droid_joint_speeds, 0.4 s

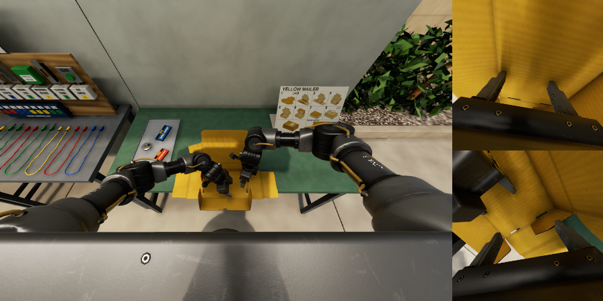R joints 64 14 -99 88 -72 -26 92, 444 -100 90, 3 0 -100, 94 -35 3, 98. L joints 43 11 -82 75 -52 -28 42, 411 -21 18, -1 -38 -93, 100 -1 0, 78. Torso joints 906. Base. Head 0 56. Camera 118 1 810, 56 0 -83, 0 -100 0

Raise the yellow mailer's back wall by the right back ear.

[-0.05, 0.01, -0.02, 0.05, 0.02, -0.06, 0.03, 0.11, 0.00, 0.00, 0.00, 0.00, 0.00, 0.00, 0.00, 0.29, 0.000, 0.000, 0.000, 0.000, 0.00, 0.00]
